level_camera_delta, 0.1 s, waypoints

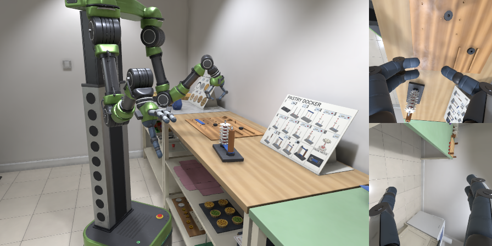R -61 254 761, 49 45 -75, 25 -89 -38, 126, tips 0 -75 146, 12 74 147, -12 74 147. L 192 280 1551, -3 100 -3, 96 4 28, 36, tips 0 27 130, 12 -26 130, -12 -26 130. Base. Camera 482, 0 26 96, 100 -1 0

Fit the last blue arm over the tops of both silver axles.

R500500499500500500500i500500500m500500500 L500500499501500500500t500500500i500499500m500500500 B473537525
